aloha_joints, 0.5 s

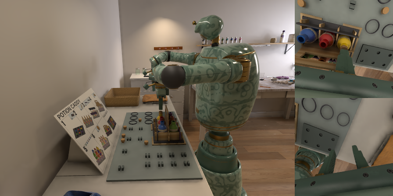R joints 106 53 -98 125 126 -104 70, 398 -211 183, -1 0 -100, 57 -82 -1, 42. L joints 99 25 -95 117 120 -103 123, 388 61 150, 0 0 -100, -1 -100 0, 0. Torso joints 305. Base. Camera 470 970 496, -1 -95 -30, -100 1 -3
[1.721, 0.440, -1.660, 2.036, 2.101, -1.802, 2.150, 0.00, 1.858, 0.932, -1.705, 2.189, 2.202, -1.818, 1.215, 0.38, 0.305, 0.000, 0.000, 0.000]

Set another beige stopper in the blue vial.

[1.727, 0.512, -1.650, 2.034, 2.118, -1.815, 2.081, 0.36, 1.857, 0.930, -1.706, 2.188, 2.202, -1.818, 1.216, 0.38, 0.305, 0.000, 0.000, 0.000]
